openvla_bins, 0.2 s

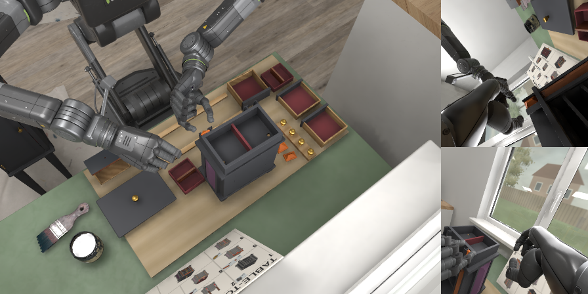R -104 18 876, 60 33 73, 71 20 -68, 8, tips 17 29 106, 19 60 107, 6 44 68, -10 41 60, -20 38 55. L -47 -59 949, 53 74 -41, 85 -46 26, 19, tips 15 -23 124, 15 -71 125, 7 -43 74, -10 -40 65, -22 -39 59. Base. Camera 1887, 1 -43 -90

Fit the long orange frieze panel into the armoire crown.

128 128 128 128 128 128 20 128 128 128 128 128 128 128 128 128 128 128 128 128 128 128 122 117 129 128 128 128 50 128 128 128 128 128 128 128 128 128 128 128 129 128 128 128 128 128 128
